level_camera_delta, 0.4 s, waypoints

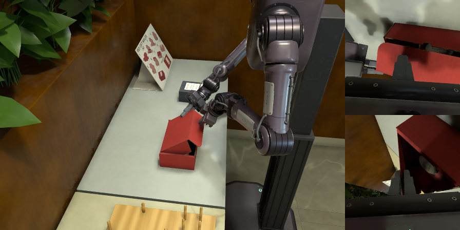R 41 892 1175, -66 43 -62, 60 80 -8, 6. L 119 874 1103, -38 83 41, -30 30 -90, 0. Base. Camera 1027, -1 60 80, 100 2 0

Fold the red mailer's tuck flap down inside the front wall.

R501502501499500499496 L479519504500500500500 B500500500
